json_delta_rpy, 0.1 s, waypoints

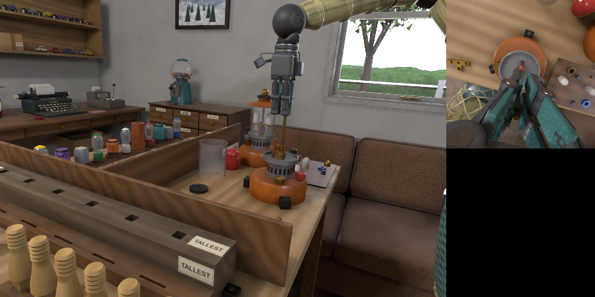R 612 -30 252, -2 0 -100, 26 -96 0, 7. Camera 170 702 358, 64 -72 -27, -73 -68 5

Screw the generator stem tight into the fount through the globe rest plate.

{"arm": {"position": {"x": -0.2, "y": -9.8, "z": 0.1}, "rotation": {"roll": -0.3, "pitch": -0.4, "yaw": -40.0}, "grip": 0.00}}
